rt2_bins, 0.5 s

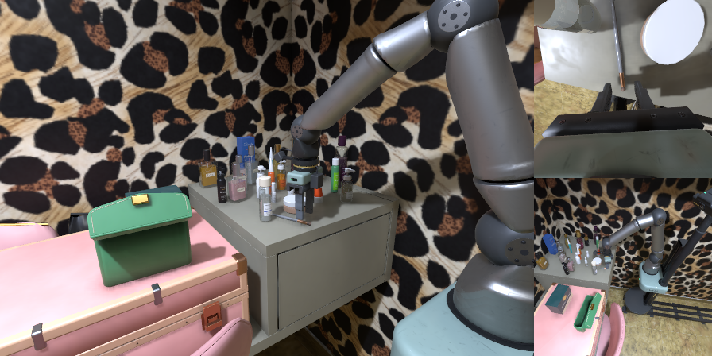R 455 126 1019, 0 0 -100, 35 -94 0, 40. Base. Camera -104 602 1335, 81 -51 -29, -54 -84 -2

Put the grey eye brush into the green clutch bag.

0 128 128 124 128 128 128 163 128 128 128
